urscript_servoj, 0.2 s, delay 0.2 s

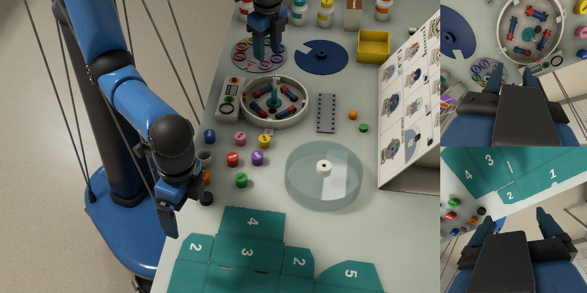R joints 34 8 101 0 -110 -34, 411 -441 145, 0 0 -100, 0 -100 0, 94. L joints -24 -7 117 0 -109 1, 358 92 132, 0 -1 -100, -39 -92 1, 45. Torso joints 833. Base. Camera 830 -1006 1113, -33 58 -75, 89 45 -5
servoj([0.5994, 0.1480, 1.7714, 0.0009, -1.9195, -0.5983]) # right
rq_move(0) # right
servoj([-0.4152, -0.1240, 2.0404, 0.0057, -1.9107, 0.0138]) # left
rq_move(134) # left
set_torso([0.833])
set_base([0.000, 0.000, 0.0000])

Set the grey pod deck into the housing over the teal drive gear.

servoj([0.5992, 0.1461, 1.7750, 0.0004, -1.9201, -0.5983]) # right
servoj([-0.1779, -0.3434, 2.2128, -0.0036, -1.8684, -0.1435]) # left
set_base([0.000, 0.000, -0.0002])
